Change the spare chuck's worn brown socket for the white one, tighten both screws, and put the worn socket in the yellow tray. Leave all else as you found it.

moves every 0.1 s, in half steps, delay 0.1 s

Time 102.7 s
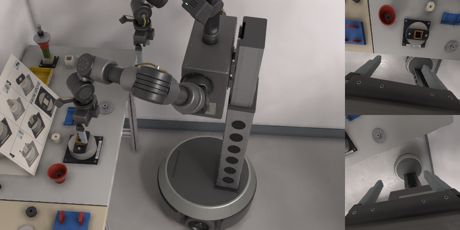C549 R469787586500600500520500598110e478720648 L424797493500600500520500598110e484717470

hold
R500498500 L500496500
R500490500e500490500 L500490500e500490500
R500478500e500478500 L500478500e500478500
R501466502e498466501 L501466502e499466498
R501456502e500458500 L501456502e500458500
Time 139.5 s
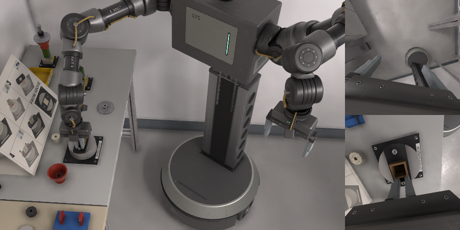C549 R407838504500600499600500494013e411734555 L579740434500600500420500560110e626660478

R494500461
R486500480
R487500513 L503500500
R497500537
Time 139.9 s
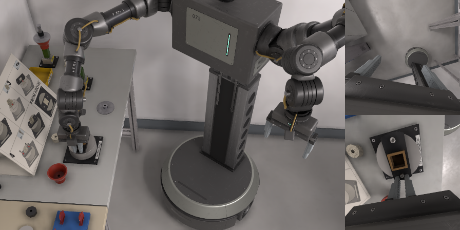C549 R406838498500600500600500494014e415736551 L580740433500600500420500560110e626660478

R507500536
R514500520 L497498503
R514500486
R505498462
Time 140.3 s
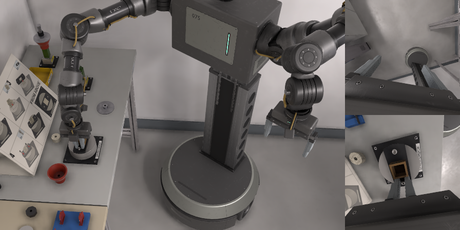C549 R407838504500600499600500494013e411735555 L580740434500600500420500560110e627660478

R493498464
R485498482
R487500516
R497500537
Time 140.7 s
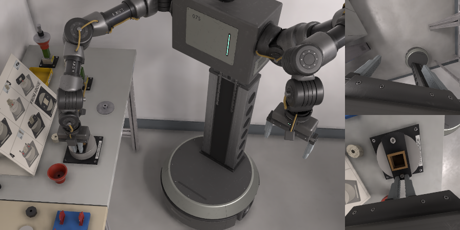C549 R406838498500600500600500494014e414736551 L580740433500600500420500560110e626660478

R507500536
R514500517
R514500486
R506500464
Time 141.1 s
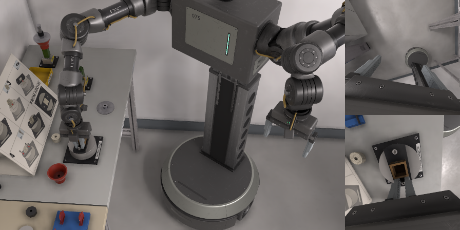C549 R407838503500600500600500494013e411735555 L579740434500600500420500560110e626660478

R493500464
R486500480
R486500514
R497500537
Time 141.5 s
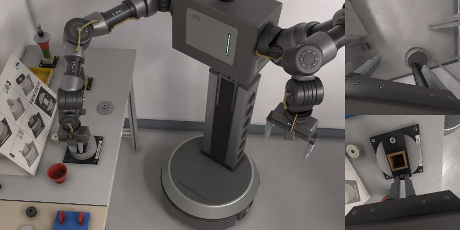C549 R406838498500600500600500494014e414736551 L580740433500600500420500560110e626660478

R507500536
R514500520
R514500486
R506500464
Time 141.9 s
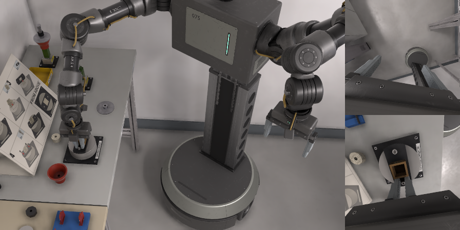C549 R407838504500600499600500494013e411735556 L579740434500600500420500560110e626660478

R493500464
R486498483
R487498516
R495500538
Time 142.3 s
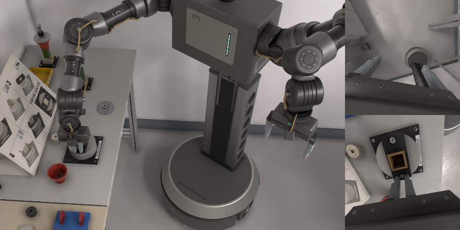C549 R406838498500600500600500494014e414736551 L580740433500600500420500560110e626660478

R507500536
R514500517
R514500486
R506500464
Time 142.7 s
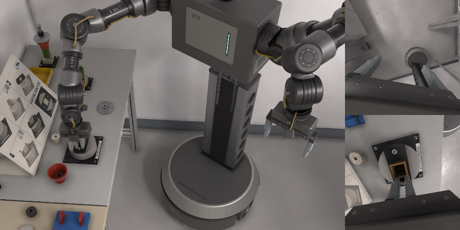C549 R407838503500600499600500494013e411735556 L579740434500600500420500560110e626660478

R495500463
R486500480
R487500513
R495500538
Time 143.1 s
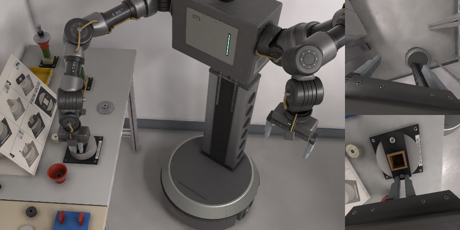C549 R406838498500600500600500494013e414736551 L580740433500600500420500560110e626660478

R506500539
R514500520
R514500486
R505500462
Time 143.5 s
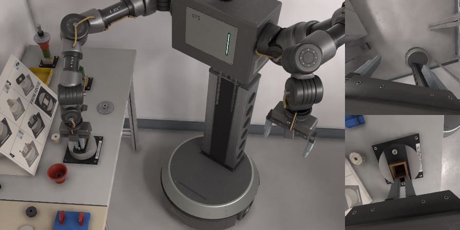C549 R407838504500600499600500494013e411735556 L579740434500600500420500560110e626660478

R495500463 L502502496
R486500480 L503502497
R487500516
R494498536
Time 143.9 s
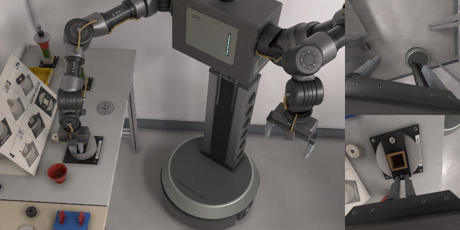C549 R406838498500600500600500494013e414736551 L580740433500600500420500560110e626660478

R506500539
R514500517 L497498503
R514500486
R506500464
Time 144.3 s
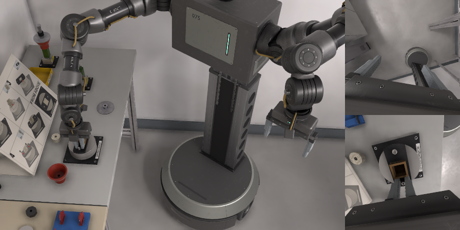C549 R407838503500600499600500494013e411735556 L579740434500600500420500560110e626660478

R493500464
R486500483
R487498513
R497498537 L501498504
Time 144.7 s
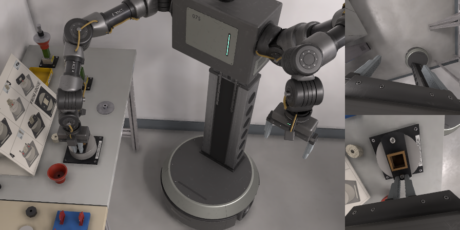C549 R406838498500600500600500494014e414736551 L580740433500600500420500560110e626660478

R507498536
R514500520 L498498504
R514500486
R505500462
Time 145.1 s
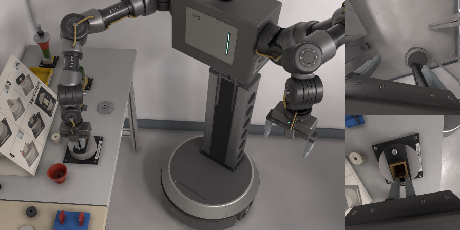C549 R407838503500600499600500494014e411735556 L580740434500600500420500560110e627660478

R493500464
R487500482
R486500514
R495500535
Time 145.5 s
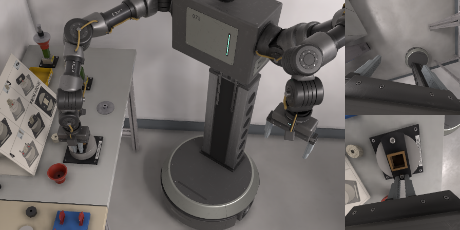C549 R406838498500600500600500494013e414737551 L580740433500600500420500560110e626660478

R500500528
R502500509
R504500492
R502500490 L500500497
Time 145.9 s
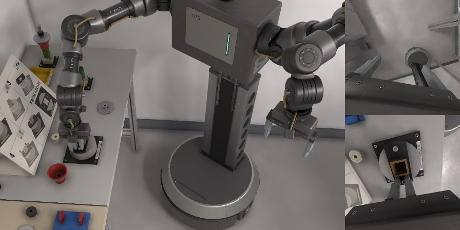C549 R406838502500600499600500494013e412736555 L580740434500600500420500560110e626660478

R502500493
hold
hold
hold
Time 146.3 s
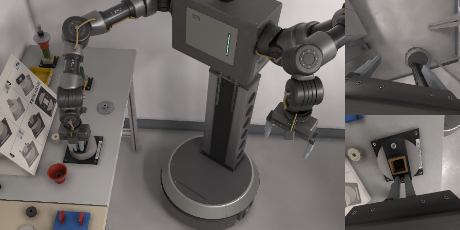C549 R407838501500600500600500494013e413736554 L580740434500600500420500560110e626660478

hold
R502500499 L502502499
hold
R503498497
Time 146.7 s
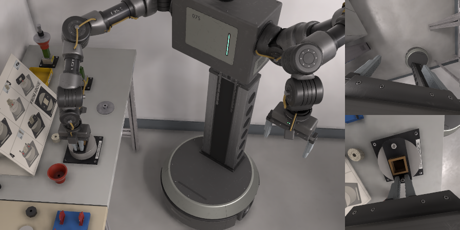C549 R407838501500600500600500494013e413736554 L580740434500600500420500560110e626660478

hold
R500498500 L498498501
hold
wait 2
R494500489
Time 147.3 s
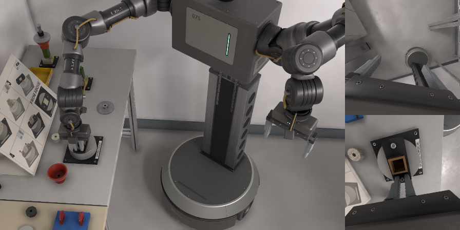C549 R407838501500600500600500494013e413736553 L580740434500600500420500560110e626660478

R490500485
R493500504
R499500527
R507500530
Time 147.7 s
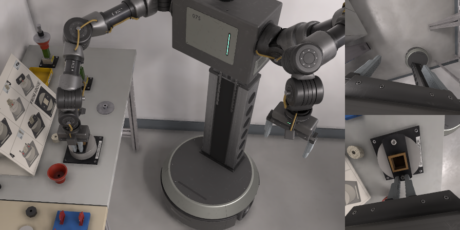C549 R406838500500600500600500494013e414737552 L580740433500600500420500560110e626660478

R514500517
R514500486
R506500464
R495500463
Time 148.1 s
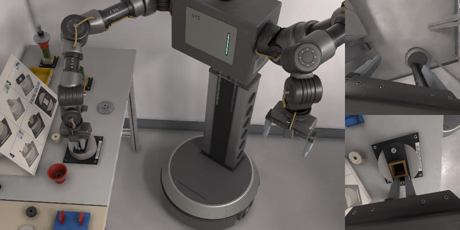C549 R407838502500600500600500494014e412736555 L579740434500600500420500560110e626660478

R488498479 L505502496
R487498513
R497498537e477486529
R508500538
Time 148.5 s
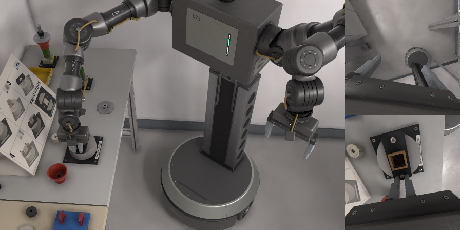C549 R406838499500600500600500494013e414737552 L580740433499600500420500560110e626660478

R515500518 L495498504
R514500486
R506500461
R495500463
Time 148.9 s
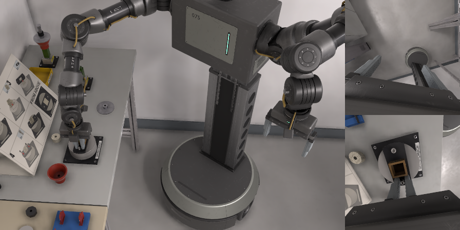C549 R407838502500600500600500494014e412735555 L579740434500600500420500560110e626660478

R488500479 L506502498
R489500515
R497500537
R508500538
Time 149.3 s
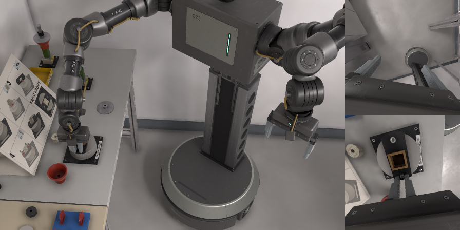C549 R406838499500600500600500494013e414736551 L580740433499600500420500560110e627660478

R515500518 L495498504
R514500486
R505498462
R495498463
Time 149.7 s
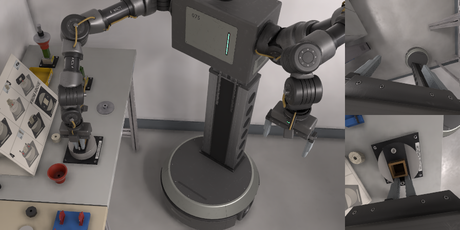C549 R407838502500600500600500494014e412735555 L579740434500600500420500560110e626660478

R487498482
R489500515 L503500500
R497500537
R508500535
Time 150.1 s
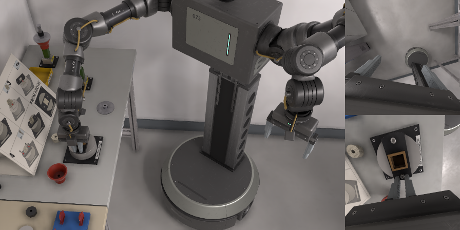C549 R406838499500600500600500495013e414736552 L580740433499600500420500560110e626660478

R515500518
R514500483
R505500462
R495500463 L502502496
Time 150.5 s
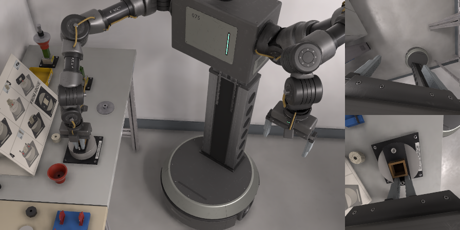C549 R407838502499600500600501494014e412735555 L579740434500600500420500560110e626660478

R487500482 L503502497
R489500515
R497498537
R508498538
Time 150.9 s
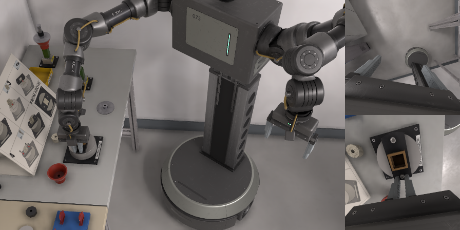C549 R406838499500600500600500494013e414736552 L580740433500600500420500560110e627660478

R515500518 L497498503
R516500484
R506500461
R495500463
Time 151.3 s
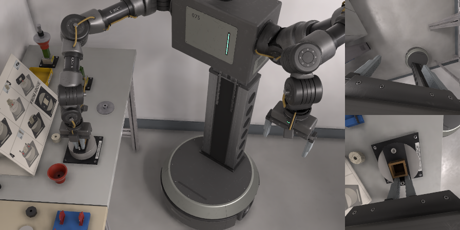C549 R407838502499600500600501494014e412736555 L579740434500600500420500560110e626660478

R488500479 L503500497
R487500513
R495500535 L501498504
R507500536
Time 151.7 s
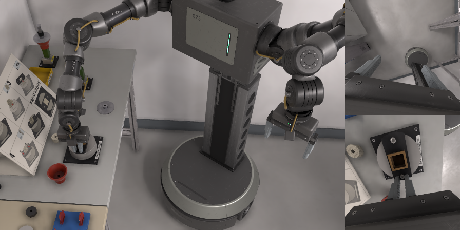C549 R406838499500600500600500494013e414736552 L580740433499600500420500560110e626660478

R517498517 L498498504
R516500484
R506500461
R495500463 L502502496
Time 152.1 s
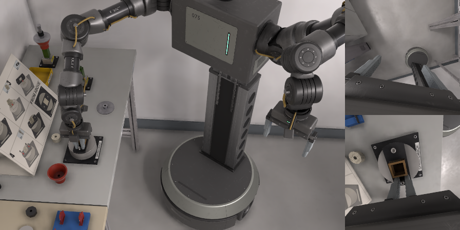C549 R407838502499600500600500494014e412736555 L579740434500600500420500560110e626660478

R486500486
R488500517
R495500538
R508498535
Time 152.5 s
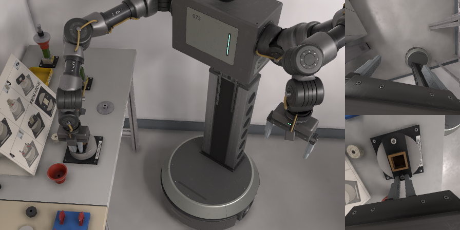C549 R406838500500600500600500494013e414737552 L580740433500600500420500560110e626660478

R516498513
R516500482
R506500461
R495500465
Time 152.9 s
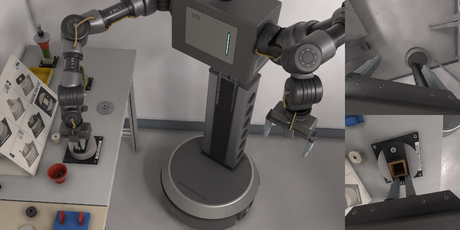C549 R407837501499600500600501494014e412736555 L579740434500600500420500560110e626660478

R486500486
R487500516
R497500537
R508500535
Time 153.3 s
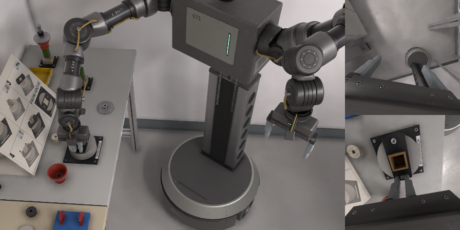C549 R406838500500600500600500494013e414737552 L580740433500600500420500560110e626660478

R516500516
R516500482
R508500462
R501500473
